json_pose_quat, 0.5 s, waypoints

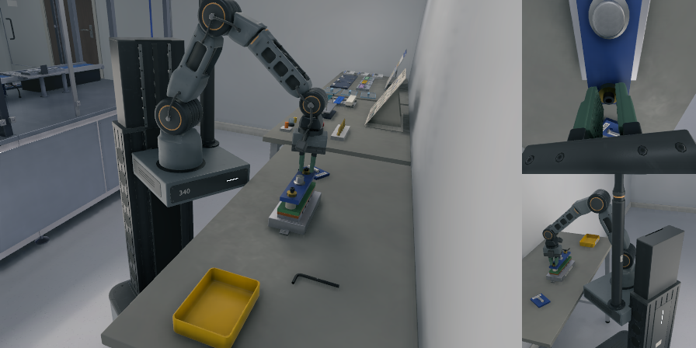R 398 237 115, 1 1 -100, -73 -69 -1, 19. Base. Camera 1076 -477 520, -71 57 -41, 60 79 6
{"arm": {"position": [0.398, 0.237, 0.115], "rotation": [0.004, -0.918, 0.396, -0.002], "gripper": 0.019}, "base": [0.000, 0.000, 0.000]}

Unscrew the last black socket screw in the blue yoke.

{"arm": {"position": [0.399, 0.248, 0.115]}}
